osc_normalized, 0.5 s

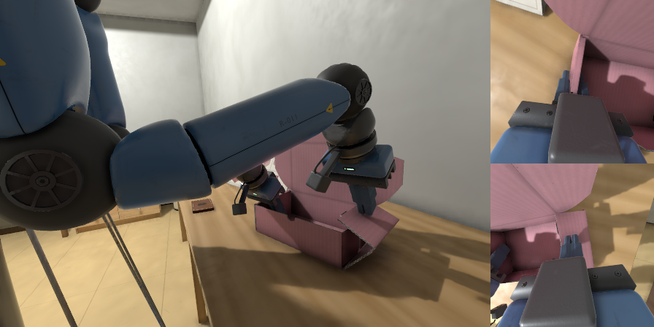R 534 -184 102, 47 13 -87, 28 -96 1, 2. L 478 33 25, 55 17 -82, 29 -96 0, 14. Base. Camera 178 -442 264, 41 90 -18, 90 -42 -7

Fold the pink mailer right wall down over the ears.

[-0.037, 0.119, -0.068, 0.081, -0.150, -0.006, -0.28, 0.000, 0.001, 0.002, 0.000, 0.000, 0.000, 0.73, 0.000, 0.000, 0.000]
